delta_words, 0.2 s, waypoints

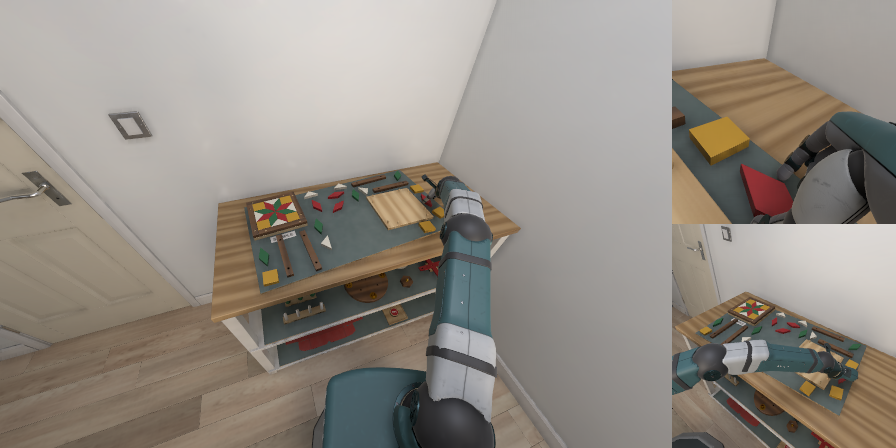R 425 650 814, -28 89 34, 77 0 64, 25, tips 15 19 124, 15 74 125, 6 43 74. Base. Camera 680, 0 71 71, 100 0 0

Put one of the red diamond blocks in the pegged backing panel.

R down 4 tipaway 0 close 5t500504500i500495500m500500500
